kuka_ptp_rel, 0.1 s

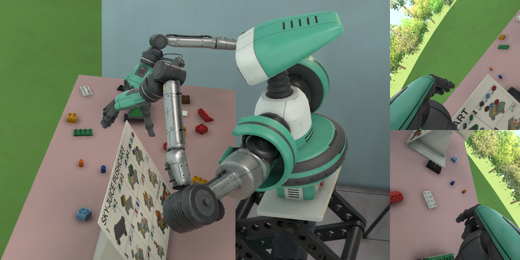R joints 96 49 -78 86 109 -66 -53, 595 -155 100, 9 -2 -100, 12 99 -1, 60, tips 15 -5 124, 15 98 126, 6 44 74, -10 40 66, -21 39 60. L joints 119 81 -59 130 92 -98 48, 416 269 322, 0 0 -100, -100 0 0, 96, tips 15 12 123, 21 -106 124, 4 -106 125, -12 -107 122, -28 -104 102. Torso joints 140. Base. Camera -177 1485 1251, 27 -78 -57, -92 -38 8

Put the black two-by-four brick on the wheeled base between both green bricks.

R: PTP_REL {A1 1.15, A2 -0.09, A3 -1.84, A4 3.10, A5 -2.31, A6 2.58, A7 7.87}
L: PTP_REL {A1 -0.05, A2 0.02, A3 -0.04, A4 0.03, A5 -0.04, A6 0.06, A7 0.00}
